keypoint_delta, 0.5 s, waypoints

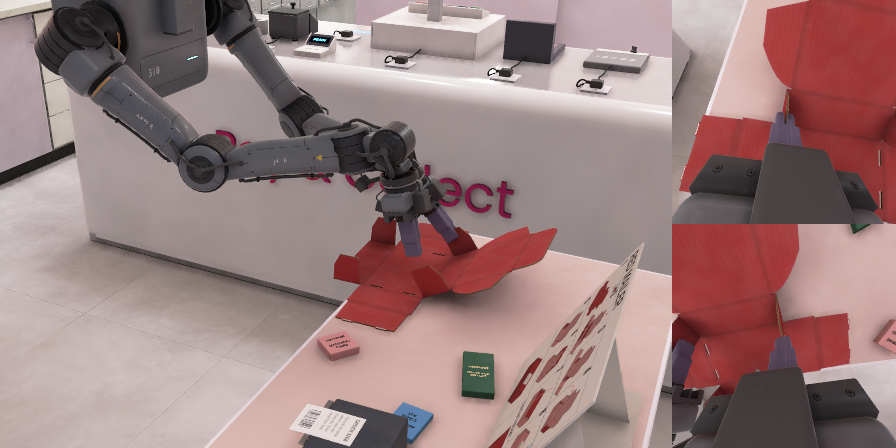R 150 690 1355, 21 97 -10, -44 0 -90, 0. L 245 739 1520, 61 75 -26, -42 3 -91, 2. Base. Camera 795, 0 43 90, 100 -1 0

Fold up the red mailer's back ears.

R505501497491503511487503503 L460538519549437482545437473 B500500500
